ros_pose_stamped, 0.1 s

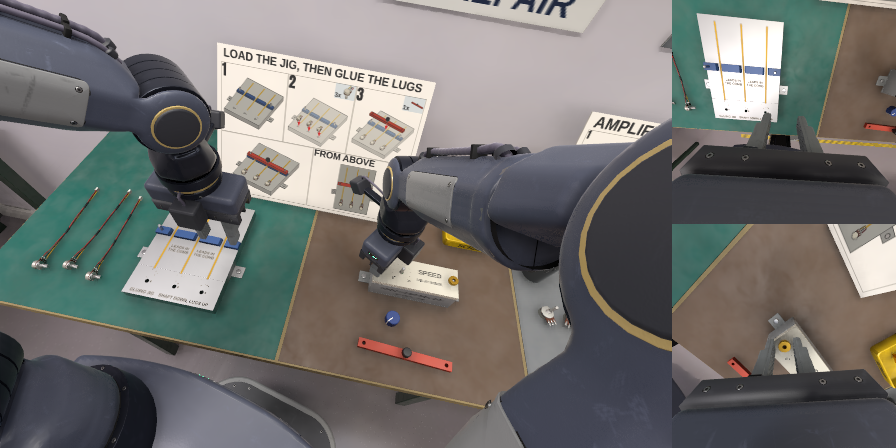R 464 -126 71, 1 -1 -100, 94 -33 1, 25. L 351 123 163, 0 0 -100, 22 -98 0, 37. Base. Camera 178 -111 575, 54 16 -83, 40 -91 8
right_pose: {position: {x: 0.4643, y: -0.1261, z: 0.0709}, orientation: {x: 0.816, y: 0.578, z: 0.001, w: 0.005}}
right_gripper: {position: 0.0254}
left_pose: {position: {x: 0.3509, y: 0.1228, z: 0.1632}, orientation: {x: 0.994, y: 0.111, z: 0.001, w: 0.000}}
left_gripper: {position: 0.0367}
base: {forward: 0.0000, left: 0.0000, turn_left: 0.000}

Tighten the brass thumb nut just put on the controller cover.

right_pose: {position: {x: 0.4652, y: -0.1259, z: 0.0713}, orientation: {x: 0.757, y: 0.653, z: 0.001, w: 0.005}}
right_gripper: {position: 0.0314}
left_pose: {position: {x: 0.3509, y: 0.1226, z: 0.1633}, orientation: {x: 0.994, y: 0.111, z: 0.001, w: 0.000}}
